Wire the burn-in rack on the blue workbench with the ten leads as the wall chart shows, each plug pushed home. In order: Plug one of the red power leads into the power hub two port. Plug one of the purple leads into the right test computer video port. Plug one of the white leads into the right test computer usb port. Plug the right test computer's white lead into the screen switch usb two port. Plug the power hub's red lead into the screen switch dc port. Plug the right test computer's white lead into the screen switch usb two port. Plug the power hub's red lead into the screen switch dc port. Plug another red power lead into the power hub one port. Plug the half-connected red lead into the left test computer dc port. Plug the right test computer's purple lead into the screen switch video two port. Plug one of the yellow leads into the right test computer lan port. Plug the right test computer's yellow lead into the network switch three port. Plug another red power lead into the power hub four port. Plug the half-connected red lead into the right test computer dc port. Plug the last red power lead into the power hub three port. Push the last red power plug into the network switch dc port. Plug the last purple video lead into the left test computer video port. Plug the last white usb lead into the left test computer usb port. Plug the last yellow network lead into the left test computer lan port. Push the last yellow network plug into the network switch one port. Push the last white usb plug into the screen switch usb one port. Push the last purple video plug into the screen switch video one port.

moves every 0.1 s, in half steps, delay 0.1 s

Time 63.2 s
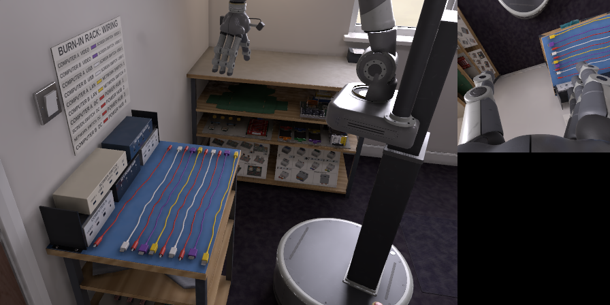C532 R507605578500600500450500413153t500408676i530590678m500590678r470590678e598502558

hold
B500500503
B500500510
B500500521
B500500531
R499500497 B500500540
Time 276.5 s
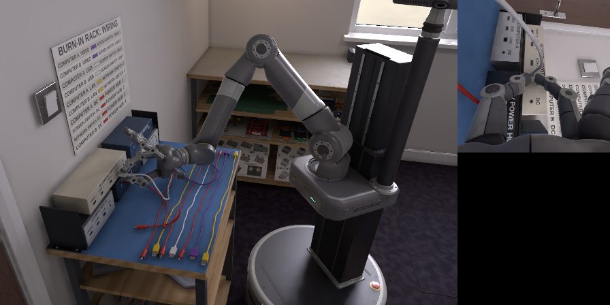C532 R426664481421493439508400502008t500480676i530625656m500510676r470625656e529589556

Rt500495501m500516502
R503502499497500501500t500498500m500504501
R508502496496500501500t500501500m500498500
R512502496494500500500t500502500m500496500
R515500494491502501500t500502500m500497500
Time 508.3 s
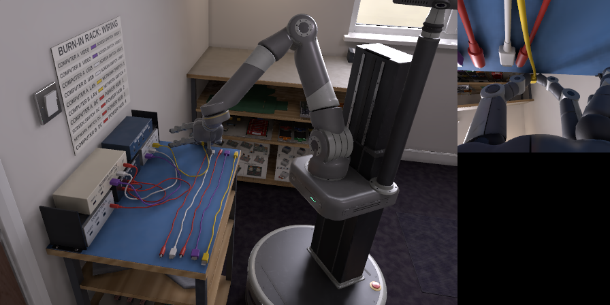C532 R478686568480577561402486487007t500484675i530626655m500514677r470626655e561575567

R501478498496500499500
R499454496495500496500e532486494
R498434493493498496500e541482490
R496424486492492493500e549480487
R490420465491476495500e554482490
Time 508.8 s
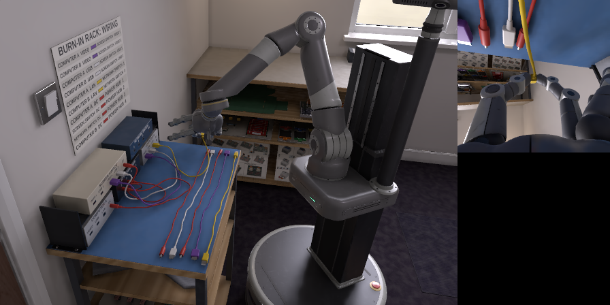C532 R478672566481581556402488484007t500484675i530626655m500514677r470626655e570571565

R485426442491460497500e554490503
R481438430492452497500e542506525
R478446425492446497500e522534562
R477454423492444497500e498560590
R478460425492446497500e476572591
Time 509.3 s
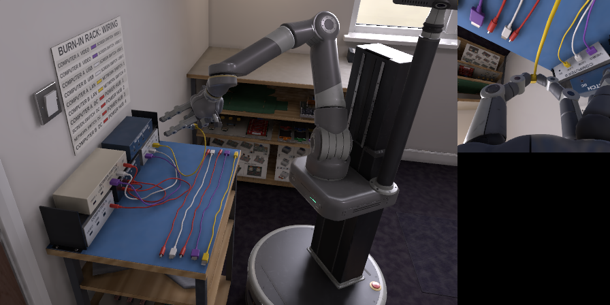C532 R472655547462585536419488443007t500484675i530626655m500514677r470626655e579577576

R478468432492452497500e473556563
R482474441494458498500
R487482456496468499500
R490490472496480499500
R494494485498490499500
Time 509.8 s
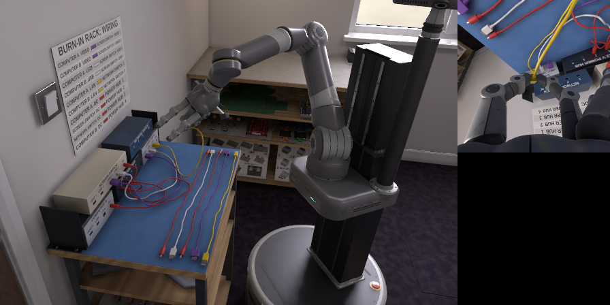C532 R468649533454587517443486419007t500484675i530626655m500514677r470626655e574586586

hold
hold
hold
R500500494511492497500
R499500485525482496500
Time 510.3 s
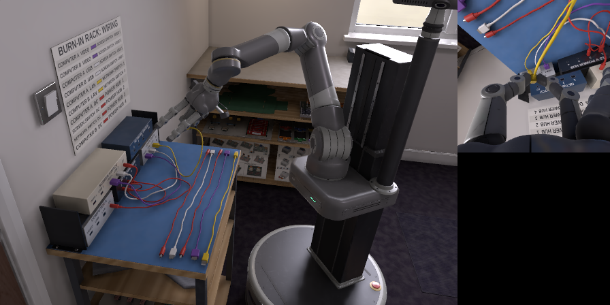C532 R468649531454587520448492415007t500484675i530626655m500514677r470626655e573584584

R498502480531478496500
R499502483533478496500
R498500480533478496500
R499500478535476495500
R499502478536474493500
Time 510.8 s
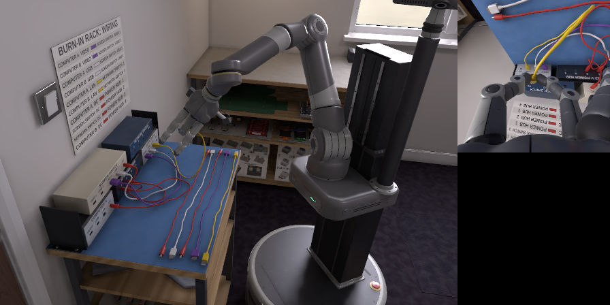C532 R467649527452581535466520408007t500484675i530626655m500514677r470626655e570574570

R497502476537472491500
R498502474537470489500e487474443
R499502472538468487500e489476446
R497502472539466485500
R496502467535464482500
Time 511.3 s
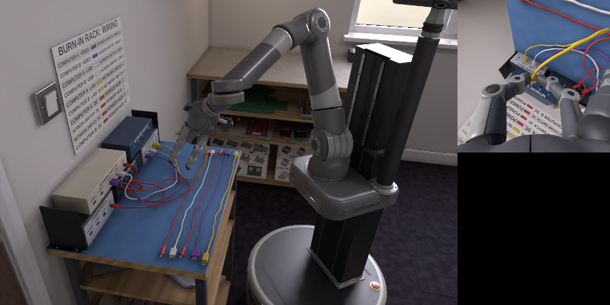C532 R466649519448570549502558419007t500484675i530626655m500514677r470626655e567567553

R496502463531466477500
R494500462524468472500
R490500461511474468500
R490500461497482463500
R487500462482494460500e442526515
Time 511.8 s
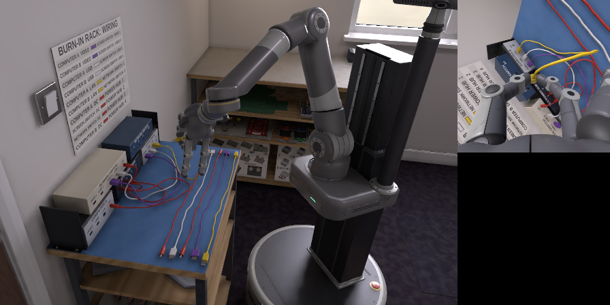C532 R464650509456577546536562431007t500484675i530626655m500514677r470626655e560566544

R485500463468508458500e428538527
R485500470457518458500e426544532
R485500474451526463500e431548536
R485500480450534467500e439552539
R486502485451538469500e446554543
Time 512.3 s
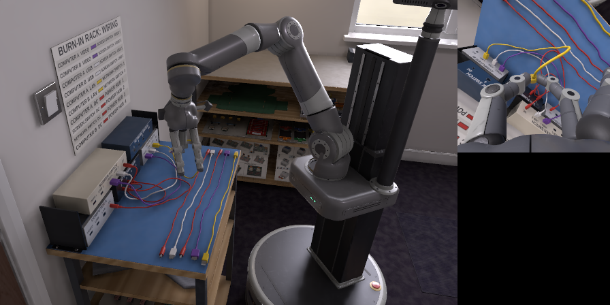C532 R461650500494599514537516408007t500484675i530626655m500514677r470626655e542577553

R485504487452540474500e456554549
R487504487453544476500e467554554
R489504490454548479500e481554563
R488504492456552481500
R489502494458554486500
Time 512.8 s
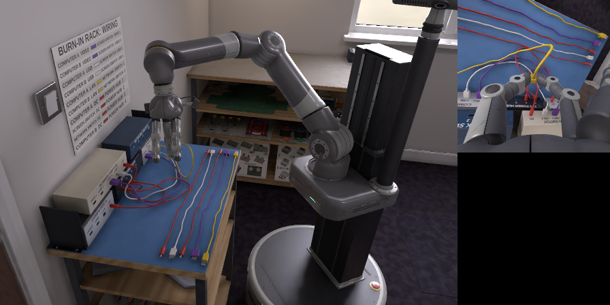C532 R458651495512594469494470405007t500484675i530626655m500514677r470626655e534592567

R489502494463554492500
R491504495469552498500
R491504495473552504500e552522566
R493502496476550509500
R494502500479544514500
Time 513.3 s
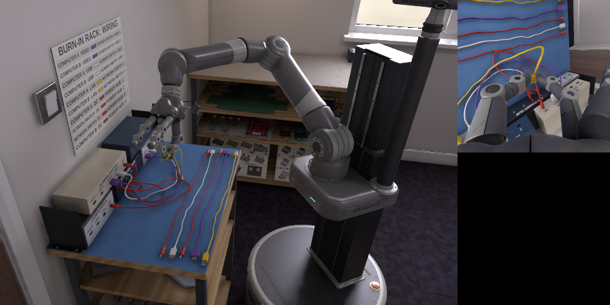C532 R454652493487581442451444433007t500484675i530626655m500514677r470626655e545598584

R494502500484538518500
R494504500487536521500
R494504500488532523500
R493504502489526526500
R493504502489520526500
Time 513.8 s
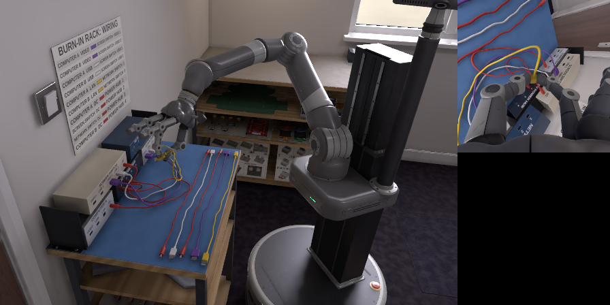C532 R452653493458569441447429454007t500484675i530626655m500514677r470626655e561595590

R495502503489518526500
R495502503489514526500
R497504503490512524500
R494506504488510523500
R497504503489508522500
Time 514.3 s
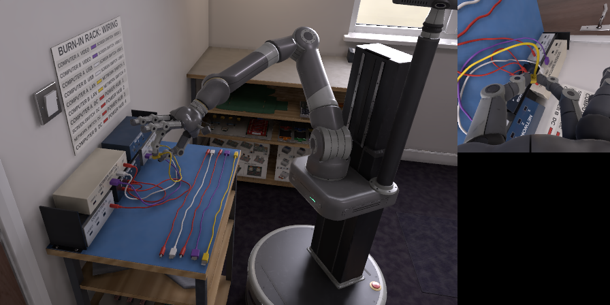C532 R449653494436551442460414469007t500484675i530626655m500514677r470626655e570590589

R495504503491506520500
R496504501491504520500
R495504503491504520500
R496504505491504520500
R497504503491502520500
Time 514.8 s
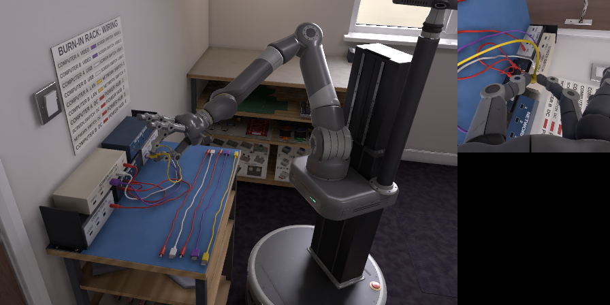C532 R448654494426533441476405478007t500484675i530626655m500514677r470626655e571586585

R494504504490502518500
R492504504490502518500
R493504502491502520500
R495504503491502520500
R495504503490502518500
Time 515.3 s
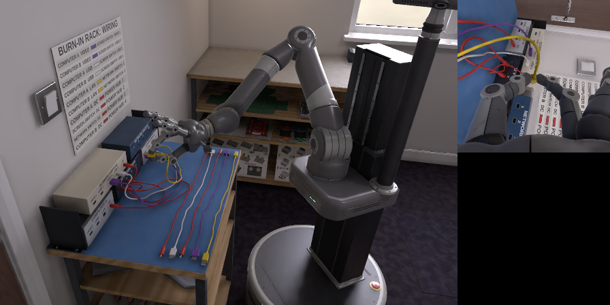C532 R446654495421513441494401487007t500484675i530626655m500514677r470626655e565591589

R497502501
R499502502499500504500
hold
hold
Re499490491
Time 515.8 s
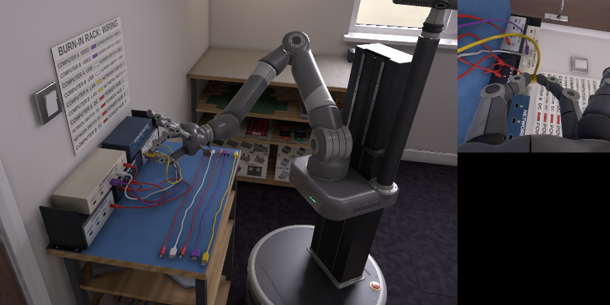C532 R446655496420508441498401489007t500484675i530626655m500514677r470626655e563595591

Re496474475
Re494460462
Re492454453
Re492454447
Re493458445
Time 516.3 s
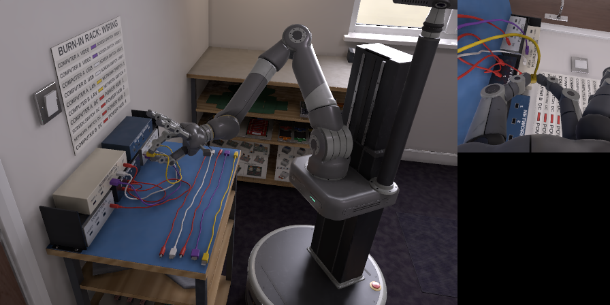C532 R446655496420508440498401490007t500484675i530626655m500514677r470626655e562585581

Re493460445
R498498499e491462444
Re491466444
Re491470444
Re490472446
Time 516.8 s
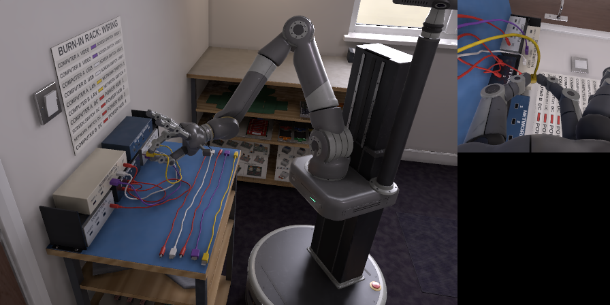C532 R445655495420507440498401490007t500484675i530626655m500514677r470626655e559575566

Re492476449
Re491478451
Re491482451
Re492484453
hold
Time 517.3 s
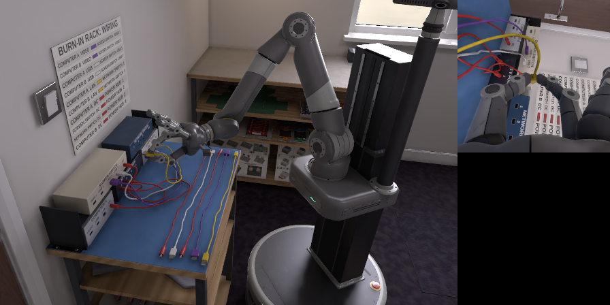C532 R445655495420508440499401489007t500484675i530626655m500514677r470626655e557570552

hold
R501500504
R504502520497500501500
R505506542
R504508558497500503500
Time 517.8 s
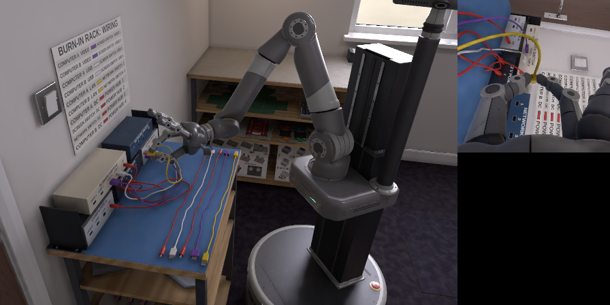C532 R446655500420506441499400491007t500484675i530626655m500514677r470626655e557570554

R504508565494500504500
R503508566
R503508566495500503500
R504508565494498504500
R505510567
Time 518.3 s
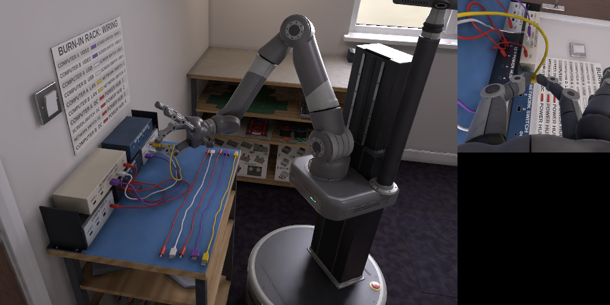C532 R447657518420501440502400495007t500484675i530626655m500514677r470626655e558575565

R505508567495500503500
R503508560494500504500
R490518549492500504500
R478524535492500504500
R471526518493500502500
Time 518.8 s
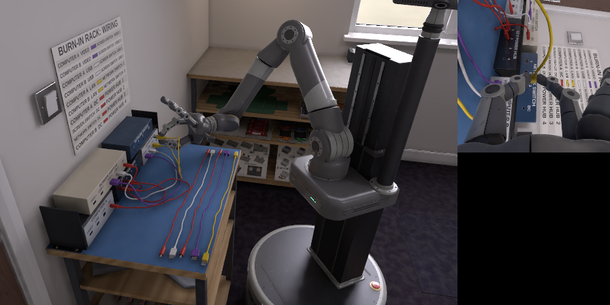C532 R446661533420495440506400501007t500484675i530626655m500514677r470626655e557583576

R473520504494500500500
R484512497
hold
hold
hold
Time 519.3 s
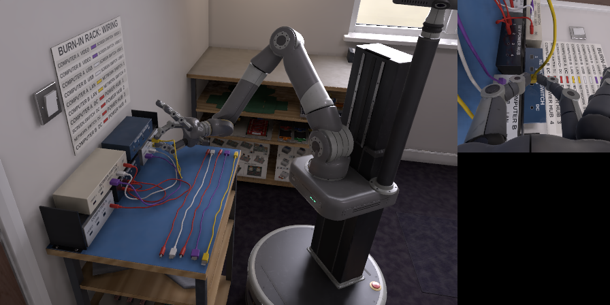C532 R442664533420493440506400504007t500484675i530626655m500514677r470626655e553588579

hold
R489498501494502498500
R478498501491502495500
R476500503493502496500
R480500502
R482500503
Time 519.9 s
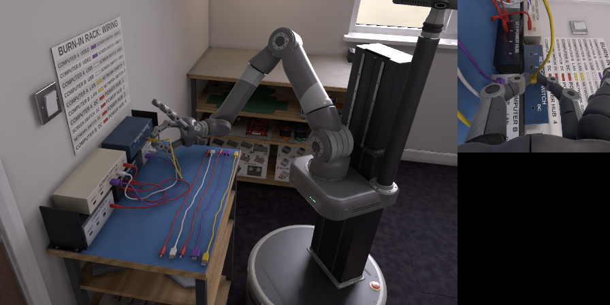C532 R438664534419493442503400508007t500484675i530626655m500514677r470626655e551589580

R482500503
R482498503
R480498504
R477500505
R473500506
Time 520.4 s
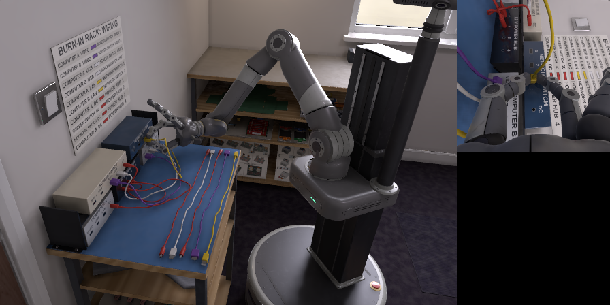C532 R434664534419493441503400508007t500483675i530626655m500513677r470626655e549591580

hold
R484498503
hold
hold
R496498501
R504498499
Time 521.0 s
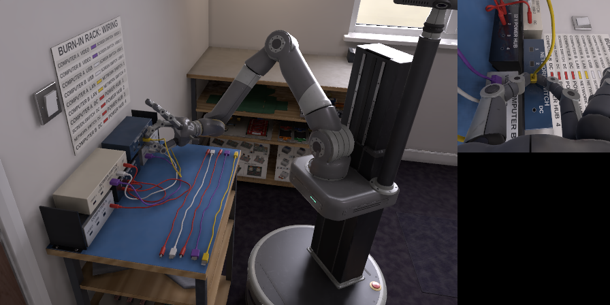C532 R433664535419493441503400508007t500483675i530626655m500513677r470626655e549591580

R504498499
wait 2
Rt500508497m500488495
Rt500501500m500499500
Rt500499500m500501500
Rt500498500m500502500
Rt500497499m500503499
Rt500492500m500509500
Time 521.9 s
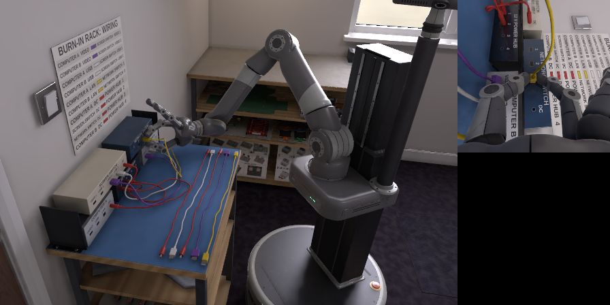C532 R433664535419492442503400508012t500480676i530626655m500515677r470626655e549590580

Rt500490500i500499501m500510501r500499501
Rt500493500m500508501
hold
Ri500499501m500502500
R508500507r500500501
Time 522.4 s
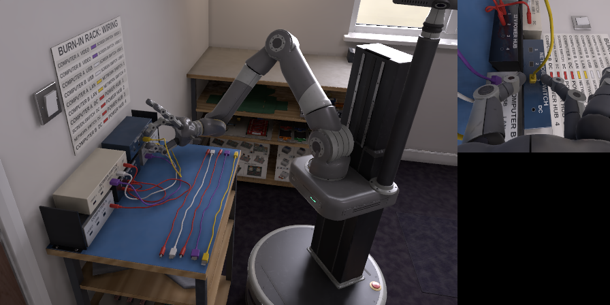C532 R433664534419492442503400508031t500472676i530625656m500525678r470625656e549590580

R520500517
R533500528
R544500532
R553496530502500501500
R558488530504498499500
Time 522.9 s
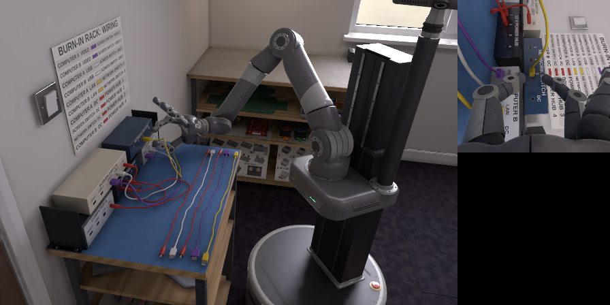C532 R442664541419493442503400508032t500471675i530625657m500526678r470625657e556588581

R555474525511498497500
R549454518521498494500
R537448508523498493500
R526456504518498496500
R513472504511498497500
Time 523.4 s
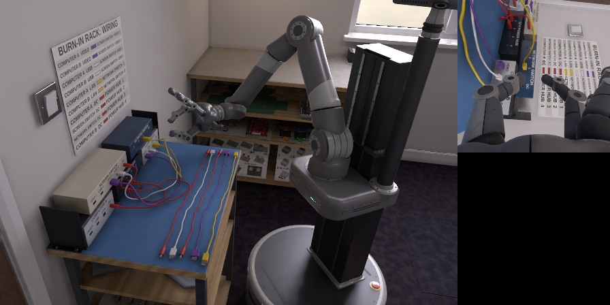C532 R455654546419505441499400493032t500471675i530625657m500526678r470625657e569572565

R506488502
hold
hold
hold
R497498501516498503500
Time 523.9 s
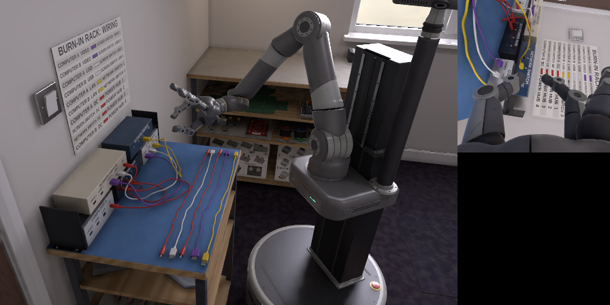C532 R456652546420508441498401490032t500471675i530625657m500526678r470625657e570570563

R496496501530498506500
R496496499537500508500
R496498501541502509500
R494496500544504508500
R494496498546506509500
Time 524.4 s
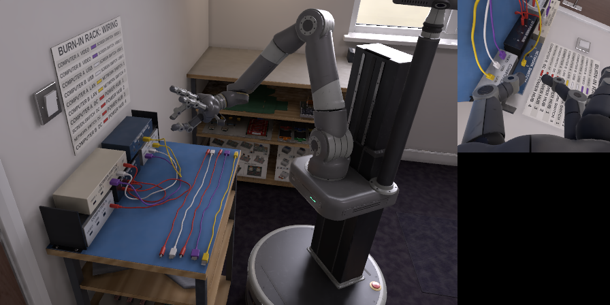C532 R455652546418522446505411456032t500471675i530625657m500526678r470625657e571565552

R497496497546510507500
R495498496546514507500
R495496496542520506500
R495496496539524502500
R497496495534528499500
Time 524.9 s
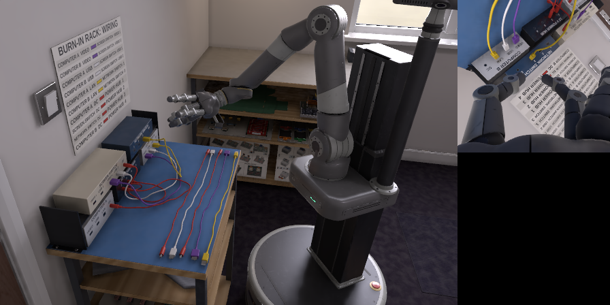C532 R453651546411533468502434425032t500471675i530625657m500526678r470625657e578559532

R498498493528534497500
R501498492522538490500
R501496492515538486500
R503496491510534482500
R504498489507528479500
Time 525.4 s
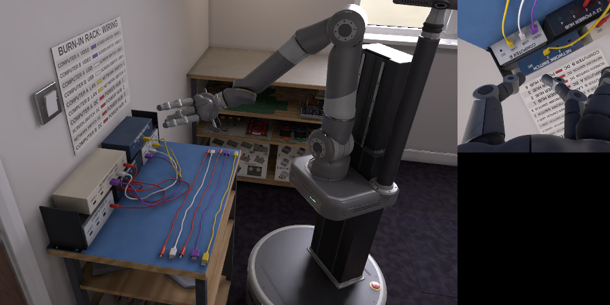C532 R453651545410544505472453416032t500471675i530625657m500526678r470625657e587558513

R506496489506524477500
R506496489506520475500
R508494490507514473500
R508494490507510473500
R509494490506504470500
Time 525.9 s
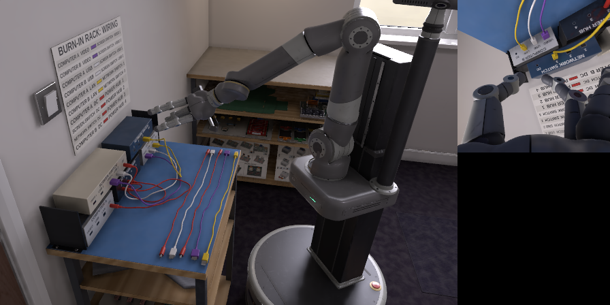C532 R456650543427564524447470421032t500471675i530625657m500526678r470625657e591558508

R512496489506500468500
R514496490506496468500
R514496490506490468500
R514498490503486472500
R513498492501486473500
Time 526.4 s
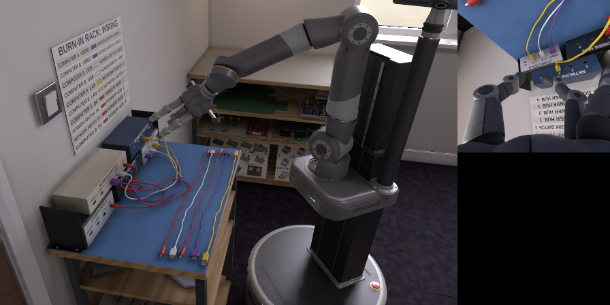C532 R459649540445580525446489417032t500471675i530625657m500526678r470625657e589558513

R513498492499484477500
R511498491499482478500
R513496492498482480500
R513498492497484484500
R513498494496484486500
